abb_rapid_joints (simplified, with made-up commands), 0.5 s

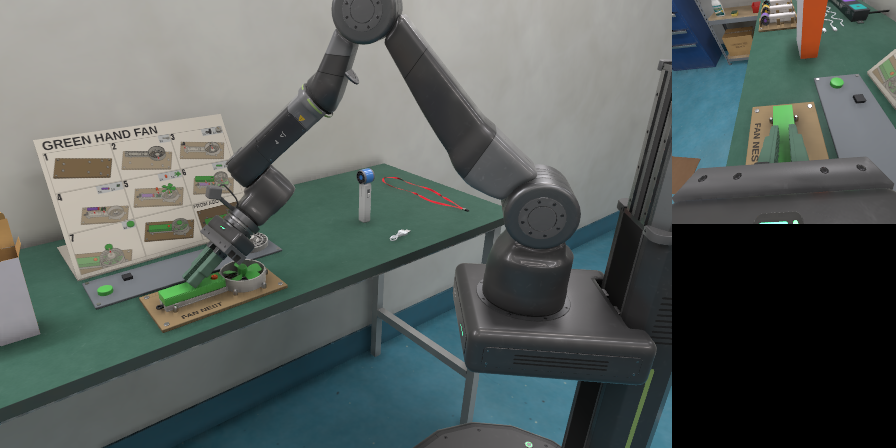R joints 7 51 82 80 38 66, 676 48 852, 58 54 -61, 68 -73 0, 13. Torso joints 429. Base. Camera 312 840 1335, 11 -91 -41, -99 -12 0
MoveAbsJ [7.2,51.3,81.5,80.3,38.3,65.9], v10, fine, tool0;
g_MoveTo 13.2;
Set_torso [428.9];
Set_base [0.0,0.0,0.0];

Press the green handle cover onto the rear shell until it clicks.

MoveAbsJ [7.4,53.9,81.1,82.6,38.1,62.7], v30, fine, tool0;
Set_torso [428.1];
